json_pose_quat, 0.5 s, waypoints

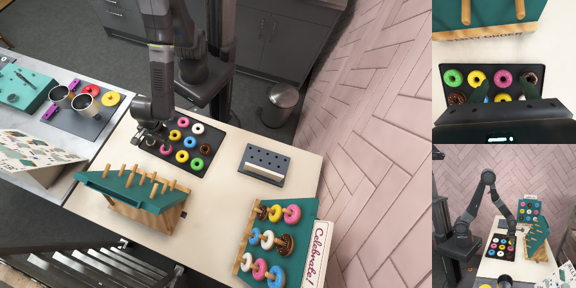R 459 138 90, 12 7 -99, 27 -96 -3, 69. Base. Camera 597 552 888, -32 -26 -91, -60 80 -1
{"arm": {"position": [0.459, 0.138, 0.090], "rotation": [0.025, -0.988, -0.136, -0.063], "gripper": 0.069}, "base": [0.000, 0.000, 0.000]}

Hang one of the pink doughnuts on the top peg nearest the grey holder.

{"arm": {"position": [0.444, 0.142, 0.033], "rotation": [0.001, -0.991, -0.136, -0.001]}}
